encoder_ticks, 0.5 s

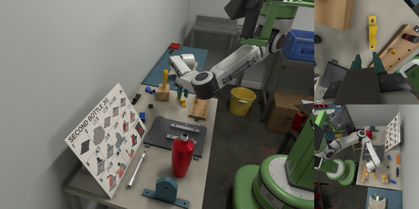R joints -55 67 104 112 -63 -87 -15, 684 -47 83, 0 1 -100, -72 -69 0, 36. Torso joints 496. Base. Camera 530 1092 797, 22 -79 -57, -96 -29 4
1428,2811,3233,3327,1327,1059,1876,36,496,0,0,2048

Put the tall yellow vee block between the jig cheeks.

1537,2787,3226,3260,1342,1076,1916,36,497,0,0,2048
